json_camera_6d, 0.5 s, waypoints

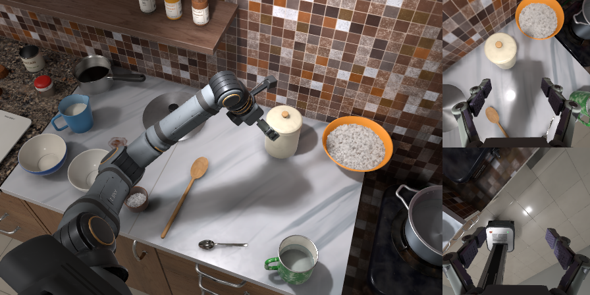R 446 459 916, 3 59 81, 41 73 -55, 106. L 114 -64 1192, 45 30 84, 52 68 -52, 93. Camera 1179, -3 -59 -81
{"right": {"position": [0.446, 0.459, 0.916], "rotation": [0.913, -0.345, 0.218, 0.407, 0.732, -0.547], "gripper": 0.106}, "left": {"position": [0.114, -0.064, 1.192], "rotation": [0.722, -0.675, -0.150, 0.524, 0.675, -0.520], "gripper": 0.093}}

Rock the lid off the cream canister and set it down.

{"right": {"position": [0.448, 0.459, 0.917], "rotation": [0.913, -0.344, 0.218, 0.407, 0.733, -0.546], "gripper": 0.106}, "left": {"position": [0.169, -0.125, 1.244], "rotation": [0.579, -0.813, 0.064, 0.763, 0.512, -0.395], "gripper": 0.049}}
